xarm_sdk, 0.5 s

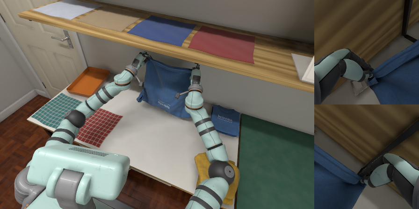R 801 -110 1180, 94 20 -26, 26 5 96, 0, tips 9 33 104, 18 40 105, 3 43 106. L 801 141 1180, 94 -20 -26, -26 5 -96, 0, tips 11 -34 104, 18 -42 105, 4 -39 105. Base. Camera 104 -170 1641, 64 22 -74, 38 -92 5
right.set_servo_cartesian([801.5, -110.2, 1180.1, 105.3, -0.1, 102.0])
right.set_gripper_position(0)
right.move_thumb(9.4, 32.7, 104.1)
right.move_index(18.4, 40.4, 104.9)
right.move_middle(2.7, 42.9, 106.2)
left.set_servo_cartesian([800.9, 140.6, 1180.0, -105.2, 0.1, -101.7])
left.set_gripper_position(0)
left.move_thumb(10.9, -34.4, 104.2)
left.move_index(18.4, -42.0, 105.5)
left.move_middle(3.7, -38.8, 104.9)
base.move(0.0, 0.0, 0.0)

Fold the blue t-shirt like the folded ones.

right.set_servo_cartesian([796.7, -110.0, 1184.7, 105.0, 0.0, 102.0])
right.move_thumb(18.8, 70.4, 80.0)
right.move_index(14.6, 14.8, 88.1)
right.move_middle(4.1, 28.3, 96.3)
left.set_servo_cartesian([796.0, 141.0, 1184.5, -105.1, 0.2, -101.7])
left.move_thumb(18.7, -72.1, 78.9)
left.move_index(14.2, -14.3, 88.2)
left.move_middle(4.6, -25.9, 96.5)
base.move(0.8, 0.2, 0.0)
